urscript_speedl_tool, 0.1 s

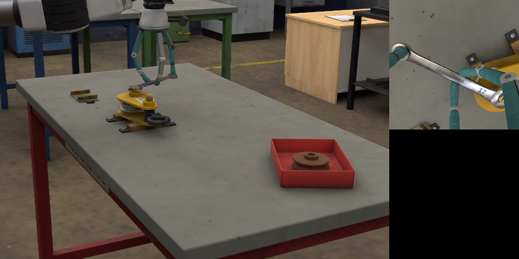R -109 427 1736, -1 100 1, -57 0 -82, 66, tips 0 -88 200, 14 8 199, -12 8 200. Base. Camera 516, 0 31 95, 100 -1 0

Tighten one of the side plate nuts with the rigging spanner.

speedl(in_tool([0.058, 0.002, 0.003, 0.07, 0.01, 0.59]), a=5)
rq_move(181)
set_thumb([0.000, 0.000, 0.000])
set_index([0.000, 0.000, 0.000])
set_middle([0.000, 0.000, 0.000])
set_base([0.000, 0.000, 0.00])
